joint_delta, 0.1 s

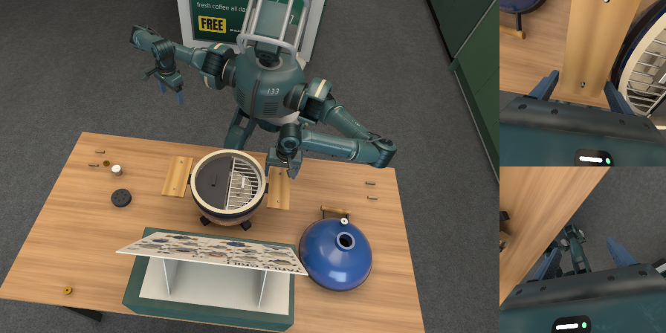R joints 136 80 -96 133 -56 113 -105, 255 -304 1001, 0 -1 -100, -26 -97 1, 85. L joints 109 56 -87 122 -71 100 -91, 357 207 949, 2 0 -100, 35 -94 1, 85. Torso joints 257. Base. Camera 961 322 1879, -52 -20 -83, -43 90 5

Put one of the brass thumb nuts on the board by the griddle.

R487505492489476497496460 L506499505496509508500500
